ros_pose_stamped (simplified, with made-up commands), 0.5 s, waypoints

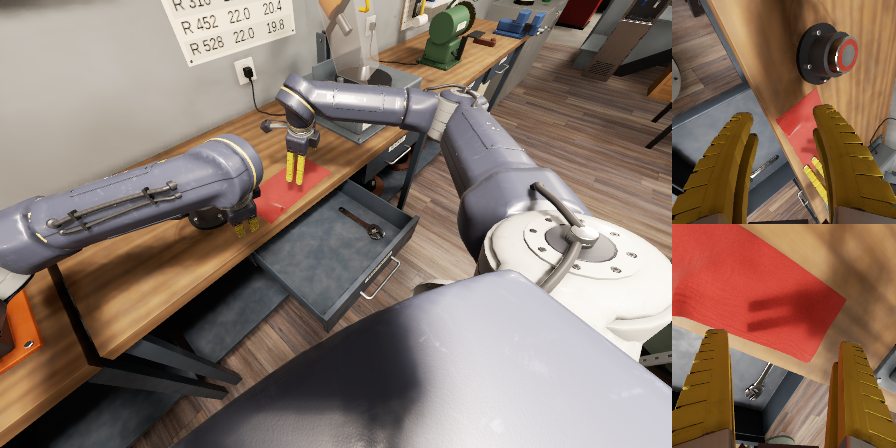R 641 -326 984, 26 -8 -96, 59 -78 22, 110. L 511 -80 1041, 50 0 -87, 87 -4 50, 67. Camera 80 -44 1477, 49 -36 -79, -59 -81 0
right_pose: {position: {x: 0.6406, y: -0.3256, z: 0.9842}, orientation: {x: 0.937, y: 0.323, z: 0.111, w: 0.079}}
right_gripper: {position: 0.1102}
left_pose: {position: {x: 0.5114, y: -0.0796, z: 1.0408}, orientation: {x: 0.696, y: 0.670, z: 0.183, w: 0.180}}
left_gripper: {position: 0.0672}

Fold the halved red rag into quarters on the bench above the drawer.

right_pose: {position: {x: 0.6704, y: -0.2724, z: 0.9767}, orientation: {x: 0.992, y: 0.128, z: 0.003, w: 0.001}}
left_pose: {position: {x: 0.5086, y: -0.0345, z: 1.0627}, orientation: {x: 0.728, y: 0.657, z: 0.127, w: 0.145}}
left_gripper: {position: 0.0666}
